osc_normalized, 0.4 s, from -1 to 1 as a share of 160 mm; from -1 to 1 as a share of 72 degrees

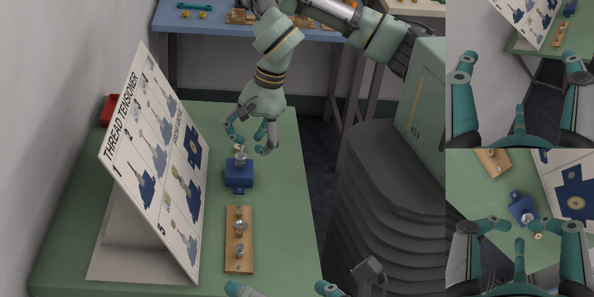R 420 -115 96, 12 -3 -99, 33 -94 7, 31, tips 0 -24 133, 20 12 133, -20 12 133. L 514 415 207, 45 -77 -44, -85 -52 4, 142, tips 0 82 147, 71 -41 147, -71 -41 147. Base. Camera 679 816 742, -17 -81 -56, -98 17 5

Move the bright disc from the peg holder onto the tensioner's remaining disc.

[0.175, 0.537, -0.094, 0.011, 0.054, 0.008, 0.56, 0.000, 0.000, 0.000, 0.000, 0.000, 0.000, 0.000, 0.000, 0.000, 0.000, 0.000, 0.000, 0.000, 0.000, 0.000, -1.00, 0.000, 0.000, 0.000, 0.000, 0.000, 0.000, 0.000, 0.000, 0.000, 0.000, 0.000, 0.000]
